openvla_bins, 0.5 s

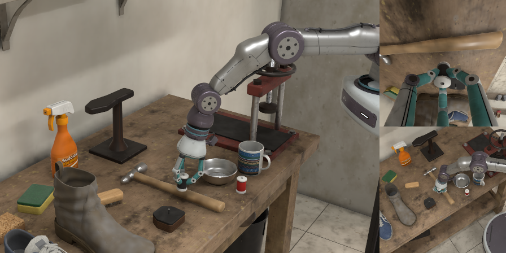R -18 137 1527, -25 90 36, 33 43 -84, 12, tips 0 -12 122, 11 6 122, -11 7 121. Camera 846, 3 -91 -42

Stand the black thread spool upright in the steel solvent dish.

175 82 180 128 159 136 1 128 128 128 128 128 128 128 128 128
